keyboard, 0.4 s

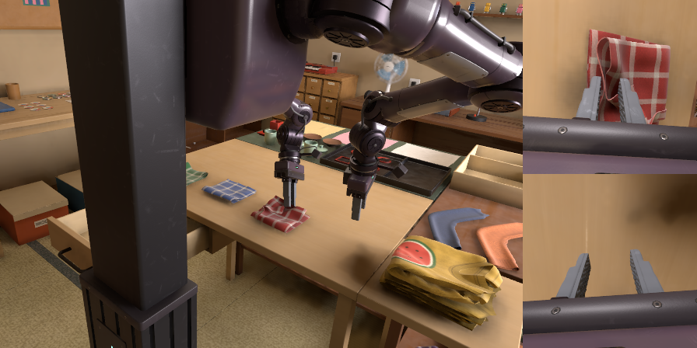R 285 461 879, 10 98 14, -45 17 -88, 45. L 118 521 1010, 4 86 -52, -55 -41 -72, 20. Base. Camera 1332, 2 39 92, 100 -6 0

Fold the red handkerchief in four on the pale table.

L> d7 f1 w9 i3 e1 l1
